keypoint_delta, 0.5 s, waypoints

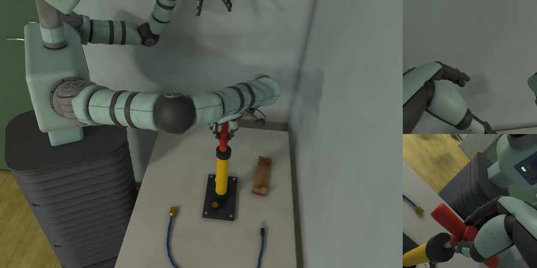R 70 749 779, 0 100 1, -99 0 14, 17, tips 12 22 104, 18 51 105, 2 53 105. L 40 499 1102, 16 59 -79, -98 18 -7, 81, tips 13 10 103, 18 -89 104, 3 -90 105. Base. Camera 1799, 0 69 73, 100 0 0

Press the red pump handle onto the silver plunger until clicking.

R501515501484501501514501497t506544473i498470483m502483492 L501500500500500500500501500t500500500 B500500500
